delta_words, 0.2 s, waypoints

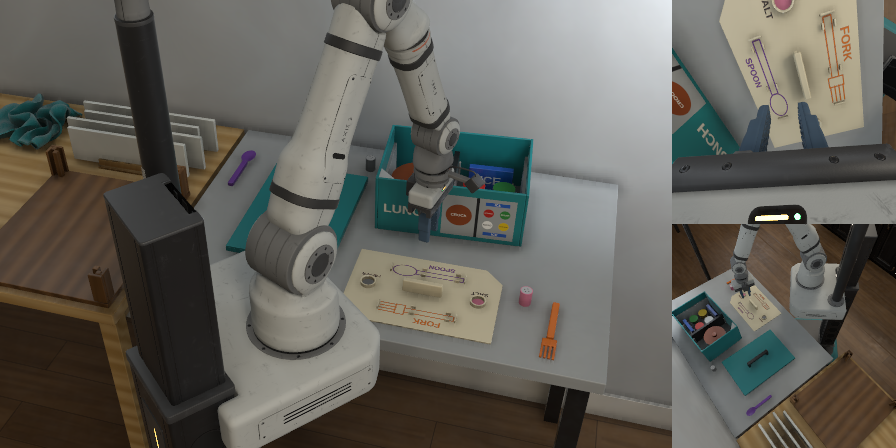R 166 1037 1301, 0 100 0, -47 0 -88, 30. Base. Camera 1177, -1 62 79, 100 1 0

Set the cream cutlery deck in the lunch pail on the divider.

R left 9 down 67 near 32 ccw 12 B500500500
